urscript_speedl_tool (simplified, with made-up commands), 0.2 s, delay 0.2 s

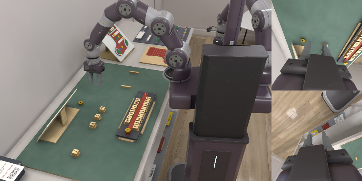R 463 856 1477, 0 100 1, -64 0 -77, 36. L -231 861 1223, -2 100 -7, 93 0 -38, 39. Base. Camera 991, -1 60 80, 100 2 0

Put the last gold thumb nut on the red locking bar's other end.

right: speedl(in_tool([0.000, 0.000, 0.000, 0.00, 0.00, 0.00]), a=5)
right: rq_move(157)
left: speedl(in_tool([-0.066, -0.118, 0.143, 0.00, -0.27, 0.00]), a=5)
left: rq_move(148)
set_base([0.000, 0.000, 0.00])
